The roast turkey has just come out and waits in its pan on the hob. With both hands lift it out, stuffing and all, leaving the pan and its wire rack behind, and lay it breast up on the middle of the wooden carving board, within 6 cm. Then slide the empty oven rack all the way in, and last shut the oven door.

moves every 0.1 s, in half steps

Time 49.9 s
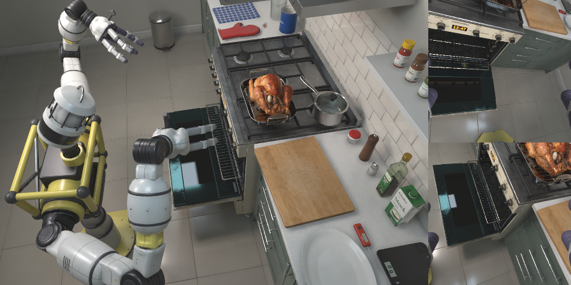C550 R462774486527563573596475485202t529383735i529616735m471616735r471384735e427809347 L381772635577557473500457410202t529617735i529383734m471383734r471617734e261819700

hold
R500496500 L500496500
R498488500e503494505 L498488500e507492504
R498476500e504484507 L498478500e513484507
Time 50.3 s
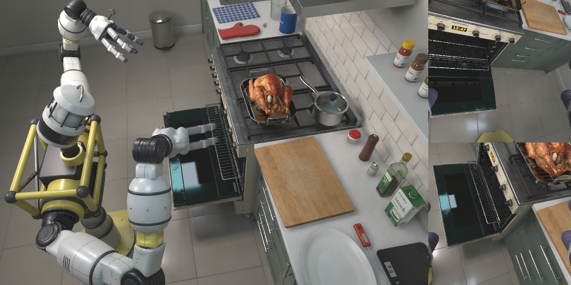C550 R462773487527563573596475486202t529383735i529616735m471616735r471384735e427809348 L380770635577557473500457410202t529617735i529383734m471383734r471617734e262819700

R498466500e503474507 L500468500e511474507
R500460500e502466509 L500460500e505462503
R500452500e502458511 L500452500e500452500
R500446500e502454511 L498446500e497446497
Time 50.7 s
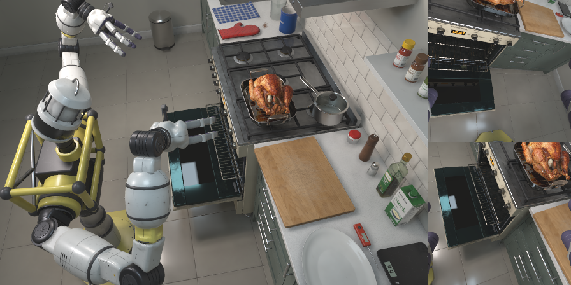C550 R461762486527563573596475486202t529383735i529616735m471616735r471384735e427801350 L380760635577558473500457410202t529617735i529383734m471383734r471617734e263810701

R500450500e500456508 L498450500e496450499
R502458500e499458504 L502456500e503460503
R501462502e500462502 L502460500e507466504
R500462502e500464502 L502462500e505468503
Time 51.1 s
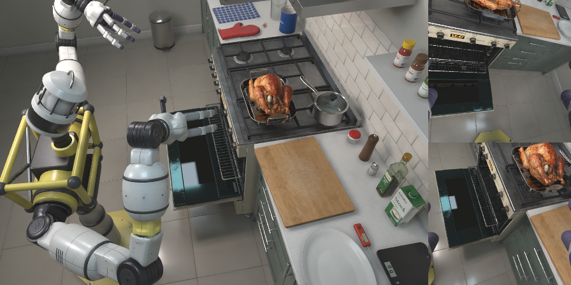C550 R462753487527563573596475486202t529383735i529616735m471616735r471384735e427792351 L380750635577558473500457410202t529617735i529383734m471383734r471617734e263799700

R500464500e500466500 L500464500e503468503
R500460498e500464500 L500460500e503466503
R500458500e500462502 L500458500e502460500
R500462500e500464502 L500462500e502462500
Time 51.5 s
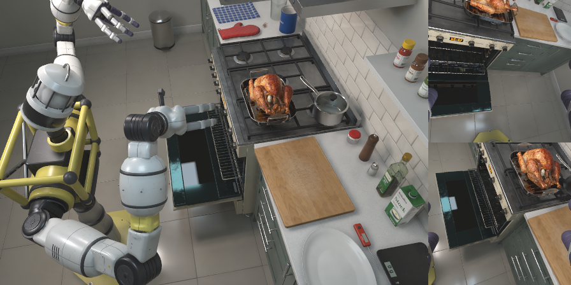C550 R462744486527563573596475486202t529383735i529616735m471616735r471384735e427784352 L380742635577558473500457410202t529617735i529383734m471383734r471617734e263791701

R500464500e501464502 L500462500e503466503
R502460500e501462502 L502460500e503462503
R502458500e501458502 L502458500e505460503
R500458500e501458502 L500458498e505460503
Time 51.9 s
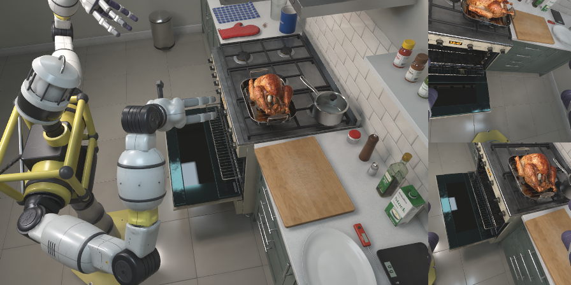C550 R462735486527563573596475486202t529383735i529616735m471616735r471384735e428775352 L380733635577558473500457410202t529617735i529383734m471383734r471617734e263782701

R500456500e501458502 L500456498e506458501
R500456500e501458502 L500454500e504456501
R500458500e501460502 L500456500e504460501
R500460500e501462502 L502460500e505464503
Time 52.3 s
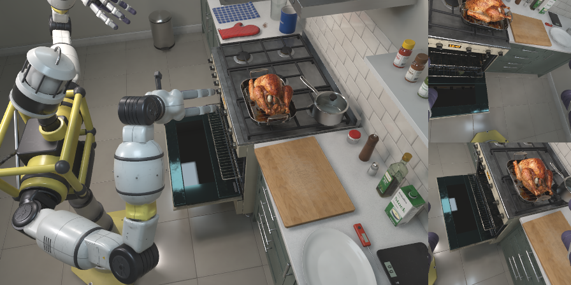C550 R462726486527563573596475486202t529383735i529616735m471616735r471384735e428766353 L381723635577558473500457410202t529617735i529383734m471383734r471617734e264773701

R500468500e502466500 L502468500e515474508
R500476500e502476499 L500478500e520486511
L500490500e513492505
hold
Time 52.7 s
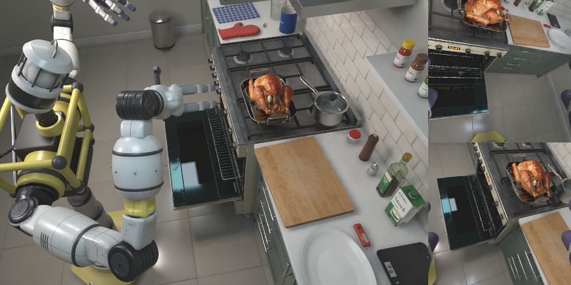C550 R462722486527563573596475485202t529383735i529616735m471616735r471384735e428761353 L381719635577557473500457410202t529617735i529383734m471383734r471617734e267769703

R502500500
hold
hold
L502500500
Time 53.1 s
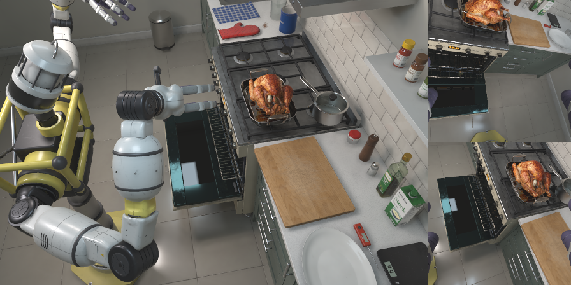C550 R462722486527563573596475485202t529383735i529616735m471616735r471384735e428761353 L381719635577557473500457410202t529617735i529383734m471383734r471617734e267769703

R503504503500500498500 L511504496496500499500
R507508506501498496500 L522510493492498500500
R513514513501496494500 L542522489486496499500
R519518517502494492500 L556528482480496497500
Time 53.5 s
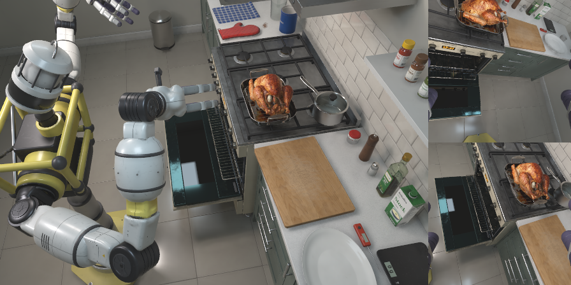C550 R463723488528562574595473487202t529383735i529616735m471616735r471384735e429763353 L385721634578555471502451413202t529617735i529383734m471383734r471617734e272772704

R522522520504494491500 L566534481478496497500
R525524518504494491500 L569532479480496497500
R527524517504494491500 L574534474478494499500e618572515
R530528519504494491500 L580540474475492500500e599566507
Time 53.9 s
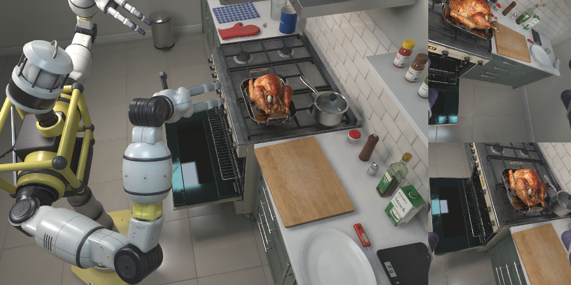C550 R469728492528558576594466491202t529383735i529616735m471616735r471384735e431769354 L401728628580548465504437423202t529617735i529383734m471383734r471617734e295787709

R531532524506496491500 L588544474475490500500e579560498
R533534524506496491500 L589540472476490498500e552546496
R534532522506496491500 L589538470478490499500e538536497
R536536523506496493500 L589540470478490499500e526524496
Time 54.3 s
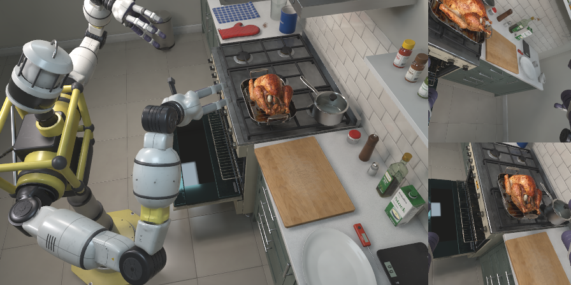C550 R477736498529553579591460494202t529383735i529616735m471616735r471384735e432778355 L424739621583542462511422438202t529617735i529383734m471383735r471617734e307797708

R538534523507498496500 L589538470479488501500e527514498
R540536524507498497500 L589536470479488501500e546518495
R540536524507498497500 L592534466479488501500e570528490
R542538524507500497500 L594536467481486502500e586532483
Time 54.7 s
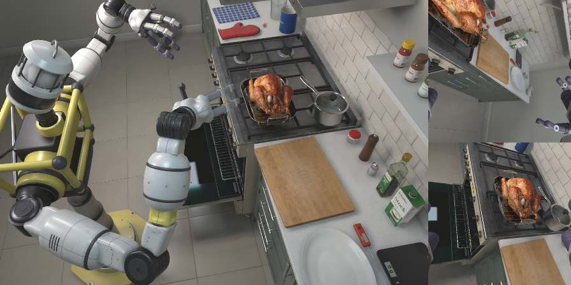C550 R484743503528550582591458494202t529383735i529616735m471616735r471384735e434786357 L441746616584539463517415451202t529617735i529383735m471383735r471617734e318801707

R544540525506500499500 L594536469483484504500
R542536522506500499500 L594534469485484505500
R544538523508502502500 L594536469486484505500
R544540523508502502500 L594536469486484507500
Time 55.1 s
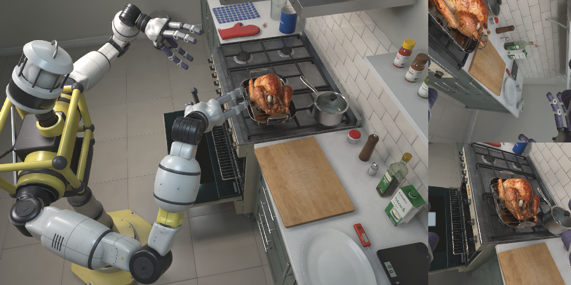C550 R494751509528547584591459493202t529383735i529616735m471616735r471384735e436793360 L462754609586539467527410465202t529617735i529383735m471383735r471617735e340807701

R544540523507502504500 L592536468488484507500
R546538523507504504500 L592534468490484508500
R545542525507504506500 L594534469489482510500
R547544526509506506500 L594534469491482512500
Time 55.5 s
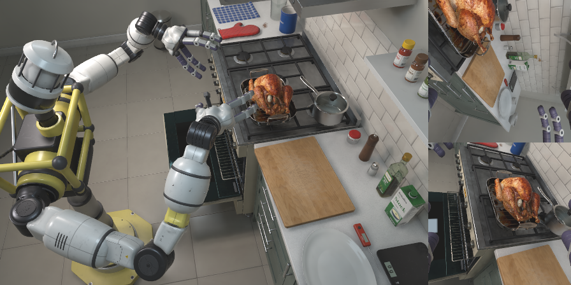C550 R504760514527544586592463490202t529383735i529616735m471616735r471384735e437800365 L482761602586543473537410477202t529617735i529383735m471383735r471617735e361810691

R547544526508506508500 L594534467491482512500
R548544522508506510500 L593534471493482513500
R547542526508506510500 L593534471495480513500
R551546526507508512500 L596536469494480515500
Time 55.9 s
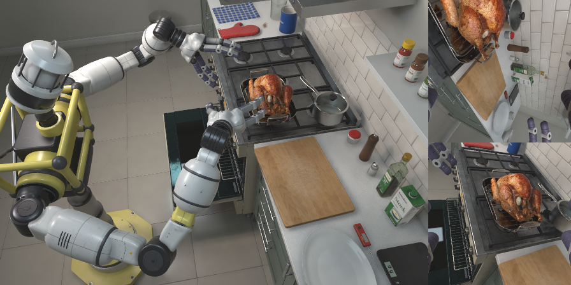C550 R516771521525542587595473485202t529383735i529616735m471616735r471384735e438806371 L505771594583553482552415490202t529617735i529383735m471383735r471617735e381809677

R552548525507508512500 L594536469496480516500
R549546528507510514500 L593534471498480516500
R551550528507510516500 L593536471500478518500
R551552528508510516500 L592542474502478519500
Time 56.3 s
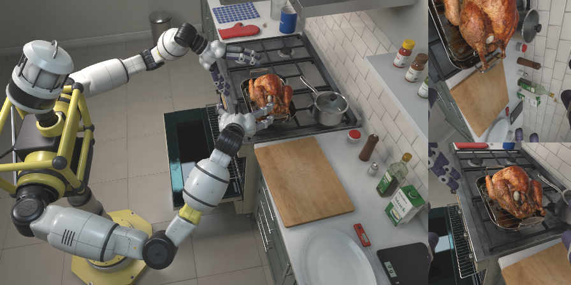C550 R527782527524541588597485480202t529383735i529616735m471616735r471384735e439810378 L525779587575565492565424501202t529617735i529383735m471383735r471617735e398804660

R550554530508512518500 L592544474502478519500
R549554534508514520500 L590546474504478519500
R545554535508514520500 L583546478506478520500
R537550533506512518500 L570546484506480518500
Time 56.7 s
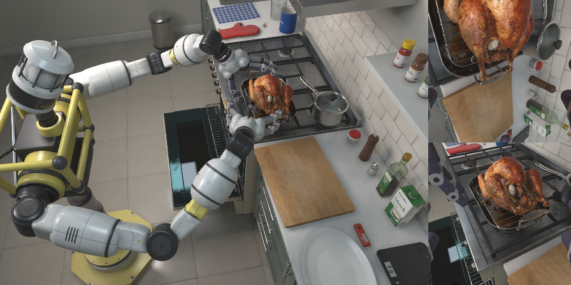C550 R537794534524540588596502472202t529383735i529616735m471616735r471384735e440814387 L544790582563578503577437511202t529617735i529383735m471383735r471617735e412795639

R528540529505512514500 L553540492507484512500
R516524520504510509500 L531528499507488506500
R505512512501506504500 L516516504504492501500
R501502504
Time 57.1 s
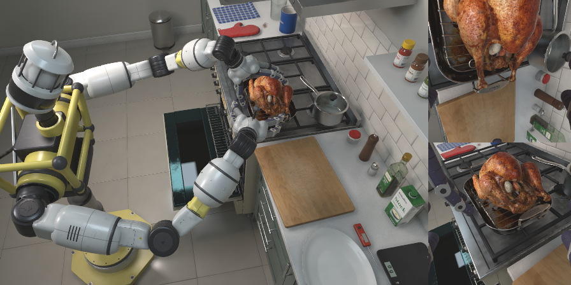C550 R540799538526540588594509468202t529383735i529616735m471616735r471384735e441816392 L550796581557582510580442515202t529617735i529383735m471383735r471617735e418790627

R500500502500502500500
R500500500
hold
hold
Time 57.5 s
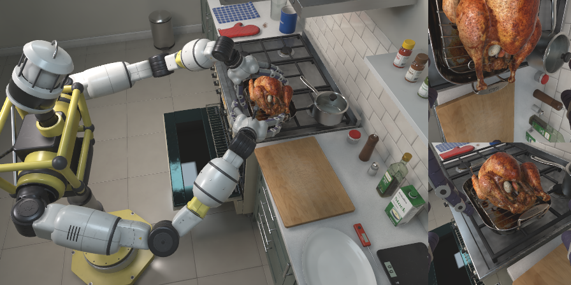C550 R540799538526540588594509468202t529383735i529616735m471616735r471384735e441816392 L550796582558581510580441515202t529617735i529383735m471383735r471617735e417791627

L510506502
L519514505
L537528507
L551538510
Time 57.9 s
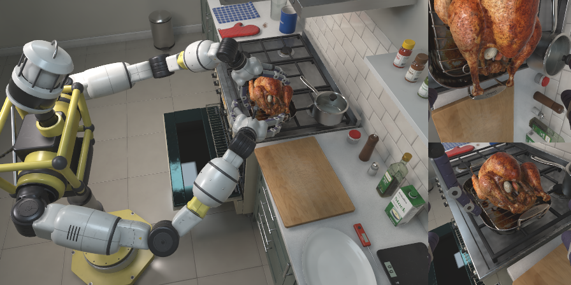C550 R540799538526540588594509468202t529383735i529616735m471616735r471384735e441816392 L554799583557581510580442514202t529617735i529383735m471383735r471617735e418791625

L559548510
L555550509
L537552507
L518550504
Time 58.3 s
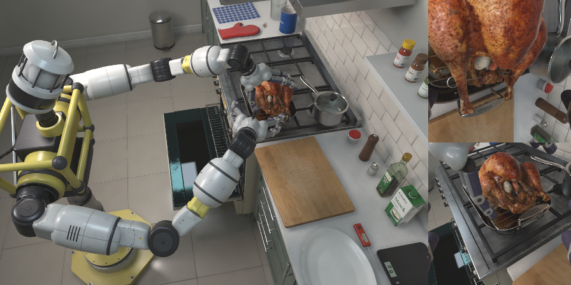C550 R540799538526540588594509468202t529383735i529616735m471616735r471384735e440816392 L566812584556582510581443514202t529617735i529383735m471383735r471617735e420792619

L505548503
L501548502e495542513
L496542499
L493532496
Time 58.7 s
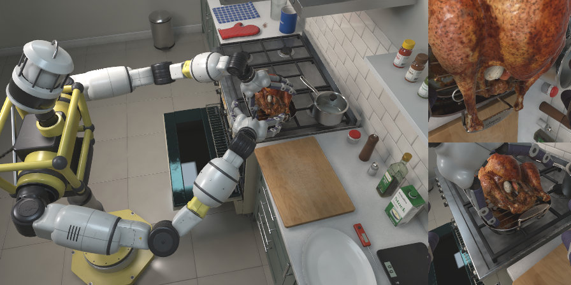C550 R540799538526540588594509468202t529383735i529616735m471616735r471384735e440816392 L565821585558581510580441514202t529617735i529383735m471383735r471617735e419800622

L486518497
L482506498
L480502497500502502500
L478502497500504502500
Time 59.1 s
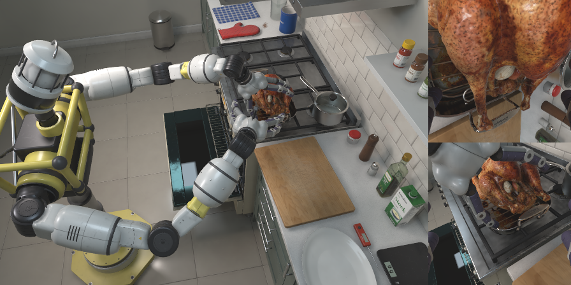C550 R540799538526540588594509468202t529383735i529616735m471616735r471384735e440816392 L562822584559580510579440514202t529617735i529387736m471392738r471617735e418803625

L476504496501508502500m500491497
L474504498501510504500i500494498m500486495
L474506498499510504500i500491496m500482493
L474506498499510506500i500488496m500478492
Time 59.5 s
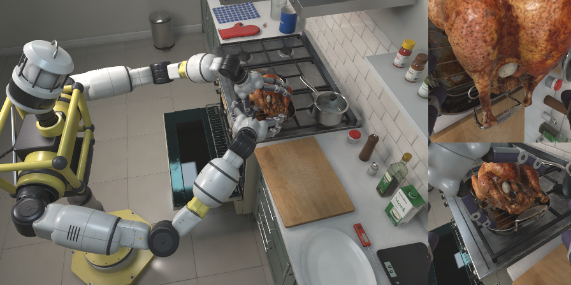C550 R540799538526540588594509468202t529383735i529616735m471616735r471384735e440816392 L559822584561579507579439510198t529617735i529393738m471398740r471617735e416805630

L474508498501510506500i500486495m500475490
L476508496501508506500i500483494m500471489
L482510498499506506500i500483493m500470488
L491510494i500486494m500474489
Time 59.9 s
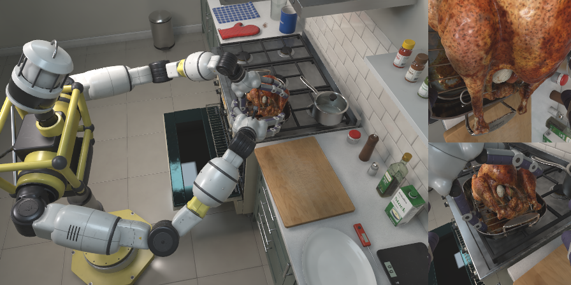C550 R540798539526540588594509468202t529383735i529616735m471616735r471384735e441816392 L555822584559580505580440506202t529617735i529381734m471383735r471617735e414806633

Lm500481491
R500500500 Li500494497
Li500496498m500486493
Li500498498m500487493
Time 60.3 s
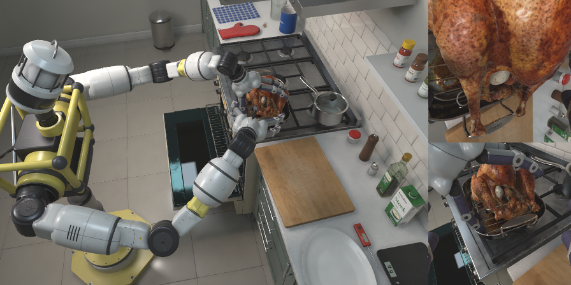C550 R540799539526540588594509468202t529383735i529616735m471616735r471384735e440816392 L555822584558581504581441505202t529617734i529377732m471378733r471617735e414806633

R500500500 Li500500499m500489494
Li500501500m500490495
Li500502501m500491496
Li500503502m500493496
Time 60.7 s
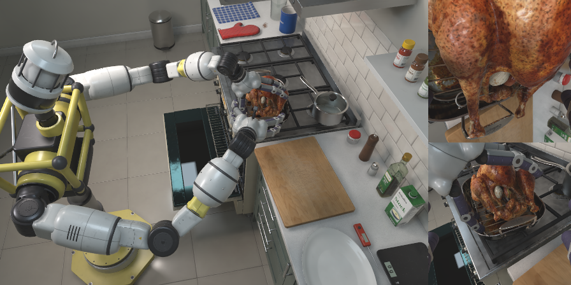C550 R540799539526540588594509468202t529383735i529616735m471616735r471384735e440816392 L555823584558581504581442505202t529617734i529379732m471377732r471617735e414806633

R500500498 Li500504502m500494497
Li500504502m500495498
R500500500 Lm500496498
Lm500498499
L495502497500502500500m500499499
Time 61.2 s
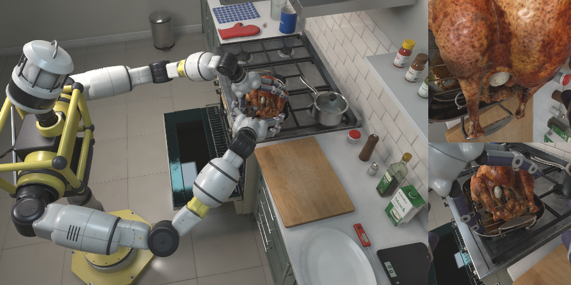C550 R540799538526540588594509468202t529383735i529616735m471616735r471384735e440816392 L555823583558581504581441506202t529617735i529383734m471378732r471617735e414806633

L490500498500504500500m500499500
L485500501500506498500m500499500
L481500502500508500500
L481502504500510500500
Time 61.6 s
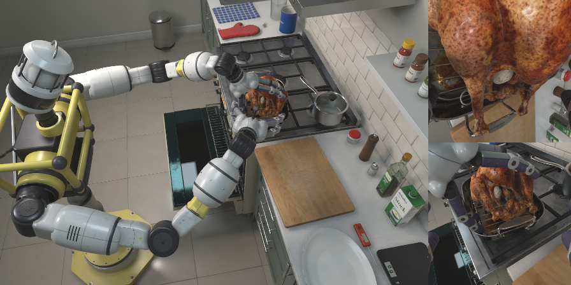C550 R540799538526540588594509468202t529383735i529616735m471616735r471384735e440816392 L553823583559580502580441503202t529617735i529384735m471386736r471617735e413808636

R500500500 L479502501500510502500
L481504502500508502500
L483504502501508502500i500496498m500488495
L487504503501506504500i500494498m500486494
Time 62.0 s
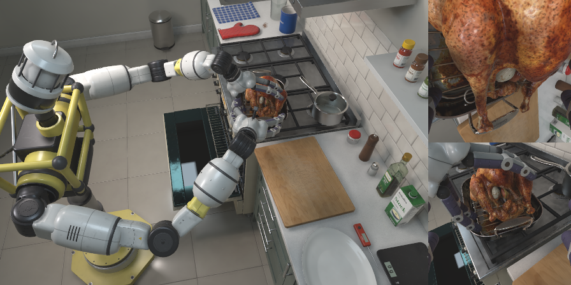C550 R540799538526540588594509468202t529383735i529616735m471616735r471384735e440816392 L550822583560580499580440498202t529617735i529388736m471390737r471617735e411809640

Lm500484494
Li500492497m500483493
Li500493497m500483493
Li500493497m500483493
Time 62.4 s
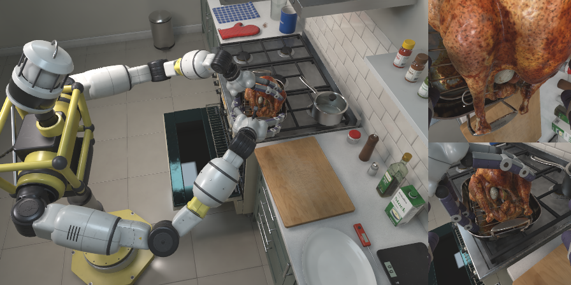C550 R540799538526540588594509468202t529383735i529616735m471616735r471384735e440816392 L549823583559580498580441498202t529617735i529384735m471386736r471617735e410809640

L494504499m500484493
R500500500 Lm500485493
hold
L499502498
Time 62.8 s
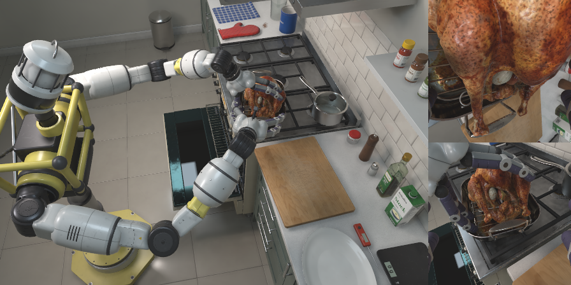C550 R540799538526540588594509468202t529383735i529616735m471616735r471384735e441816392 L549823584559581498581441497202t529617734i529381734m471383734r471617735e410809640

L505498497
L511490496i500499500
L509474496500502500500i500503501m500492496
L505456495500504500500i500504502m500497499
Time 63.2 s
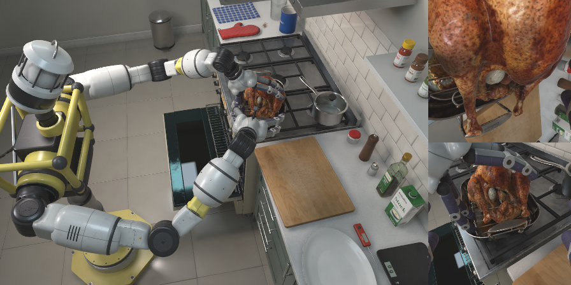C550 R540799538526540588594509468202t529383735i529616735m471616735r471384735e441816392 L551820583559581497581441496202t529617735i529380733m471372729r471617735e412807638

L499442496500506500500m500508504
L488436499500506500500i500502501m500511505
L463434501500506500500m500510504e495480513
R501502504 L443434515500506498500
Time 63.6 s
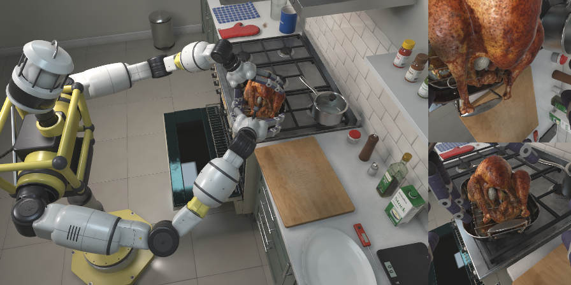C550 R540799538526540588594509468202t529383735i529616735m471616735r471384735e440816392 L547807582558581495581441493202t529617735i529383735m471381734r471617735e412801639

R505504515 L440448544499508494500
R510508527 L452464573498512491500
R514514536 L475488597496516491500
R516514539 L493498607496520491500
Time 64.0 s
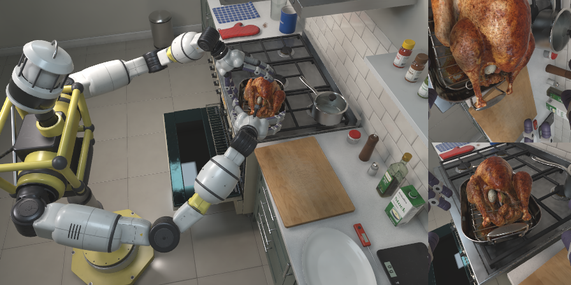C550 R542800543526540588594510468202t529383735i529616735m471616735r471384735e441816397 L537798596564576490575436486202t529617735i529383735m471383734r471617735e403803654

R516514539 L501504611496522489500
R516514539 L503504610497520487500
R516514539 L503506610497518487500
R516514537 L502506605497518487500
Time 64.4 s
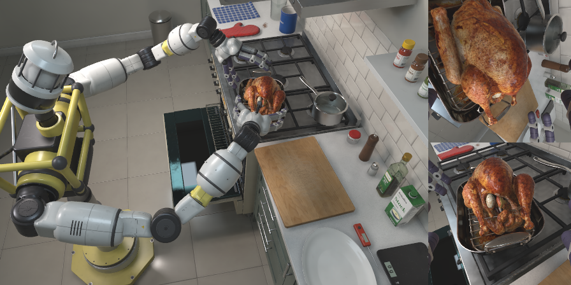C550 R545803552525540588594510469202t529383735i529616735m471616735r471384735e441814406 L538799619568571479566429475202t529617735i529383735m471383734r471617735e391808668

R513512532 L501504591497516487500e458524537
R510508527 L501502574496510489500e469522526
R508506516 L503502550497506493500
R504506509 L501502529501502496500
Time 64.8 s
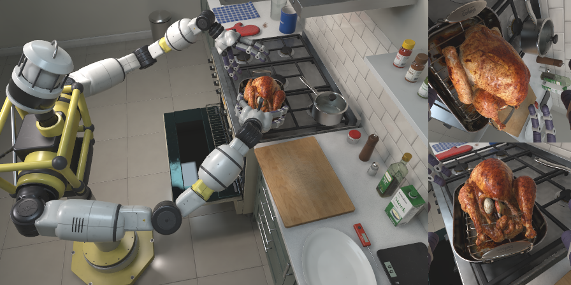C550 R548806558526540588594510468202t529383735i529616735m471616735r471384735e441813413 L538799635570565469558424470202t529617735i529383735m471383734r471617735e384812674

L502502511500500498500
hold
hold
hold
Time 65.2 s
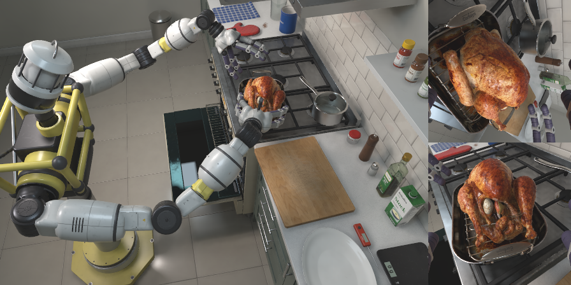C550 R548806558526540588594509468202t529383735i529616735m471616735r471384735e441813413 L538799636570564469557423470202t529617735i529383735m471383734r471617735e383812675

R504506509t500508500i500492500m500492500r500508500 L504506499
R508514520t500512500i500488500m500488500r500512500 L509512496
R512530536t500511500i500489500m500489500r500511500 L521526490
R516540547t500508500i500489500m500489500r500511500 L528534486502498500500
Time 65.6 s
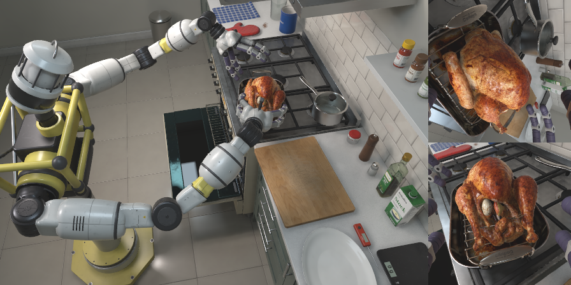C550 R549809562526540588594510468184t529395735i529605735m471605735r471396735e441813418 L540802636570564469557424470202t529617735i529383735m471383734r471617735e384813674

R518546556t500505500i500489500m500489500r500511500 L533536483
R518544556t500505500i500490500m500490500r500510500 L530534485
R517534549t500506500i500489500m500489500r500511500 L525532489499500496500
R515524542499504498500t500508500i500489500m500489500r500511500 L521530490
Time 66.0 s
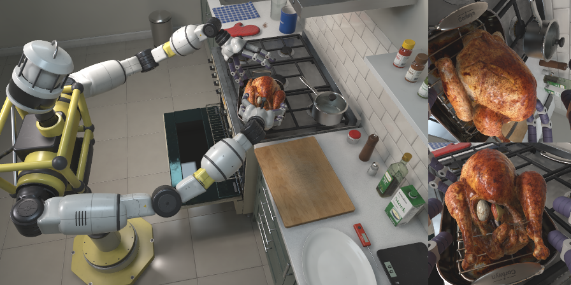C550 R553819574525539589595510469162t529403735i529591735m471591735r471409735e439811432 L547809632570564470557424470202t529617735i529383735m471383734r471617735e387815670

R512518538t500508500i500489500m500489500r500511500 L516528493499498496500
R511514531t500508500i500489500m500489500r500511500 L514524493497498493500
R510510521t500509500i500489500m500489500r500497500 L511520496496500491500
R503506513t500509500i500502500m500489500 L508514500496500489500
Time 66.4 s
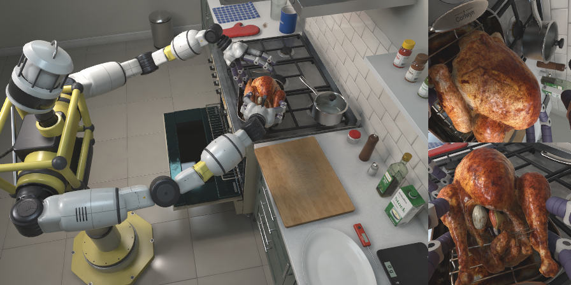C550 R555821580526540588594509468141t529415735i529581734m471577735r471416735e437808440 L550815631573561469554421471202t529617735i529383735m471383734r471617735e386820670

R502506511t500509500m500489500 L504510499495500488500
R498504508t500509500m500490500 L500506500493500486500
Rt500509500m500495500 L497504503493500484500
R498502501500500502500t500508500m500500499 L495500503493500484500
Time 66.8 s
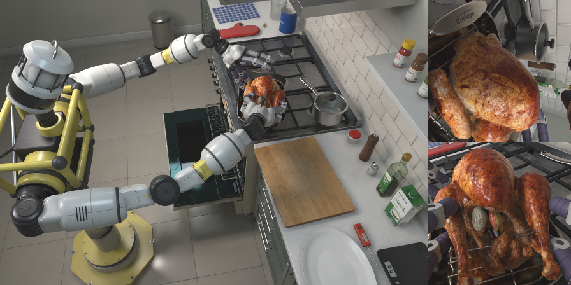C550 R556822581527540588594508467134t530426735i529586734m471566735r471413735e437808441 L551816631579552467546415474202t529617735i529383735m471383734r471617735e381827672

Rt500506500m500501500 L495498503493500486500
R497500503t500504500 L495498503493500486500
Rt500501500i500499500 L495500503493500486500
R500500502t500503500 L493498503493502486500
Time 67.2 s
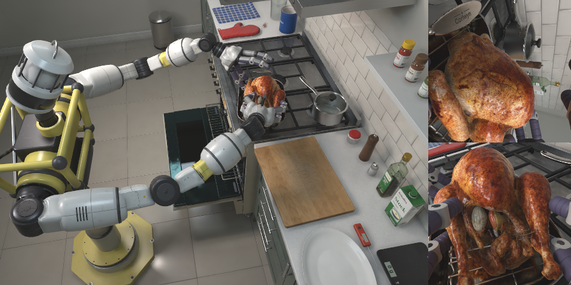C550 R555822581527540588594509467128t530433735i529586734m471568735r471413735e437808441 L550815631584542465537409479202t529617735i529383735m471383734r471617735e376833675

L496498501493502484500
Rt500504500 L498498501493500484500
Rt500503499i500490501m500492499r500508500 L500502500495500488500
Ri500490501 L500500500495500488500
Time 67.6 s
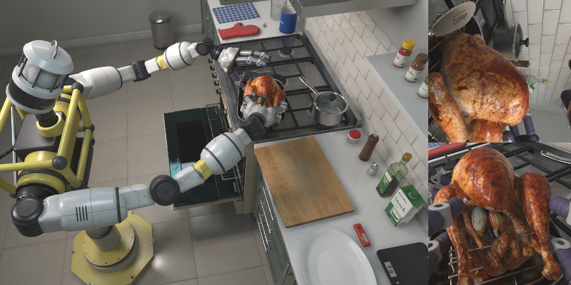C550 R556822581527540588594509467124t530437735i529586734m471566735r471414735e437808441 L549814632588532463527405482202t529617735i529383735m471383734r471617735e371839676

Rt500503499i500489501m500491499r500508500 L500500498496500491500
Ri500489501m500492500r500509501 L500500498497500495500i500501500
R498500501500500500500t500503500i500488501m500491500r500510501
R498500501500500498500
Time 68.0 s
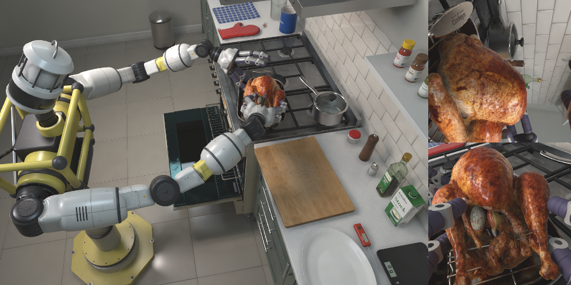C550 R556822581528540587594508467118t530440734i529583735m471563735r471416735e437808441 L549814632589528463523404484202t529617735i529383734m471383734r471617735e369841676

R496502501499498494500 Lm500501501
R495502503500498492500m500493499 Li500502500
R495504503498500489500
R495508503499500487500t500499500i500493500m500496499r500507500
